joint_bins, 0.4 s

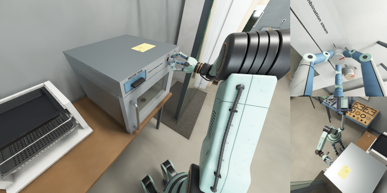R joints 57 20 103 105 85 -73, 487 -310 391, 94 34 -1, 29 -78 56, 29, tips 0 -23 145, 19 10 145, -20 12 145. Torso joints 158. Base. Head -32 44. Camera 51 167 672, 61 -38 -70, -53 -85 0

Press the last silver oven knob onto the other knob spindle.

124 128 126 130 124 129 26 128 128 128 129 129 129 128 128 128 128 128 128 128 128 128
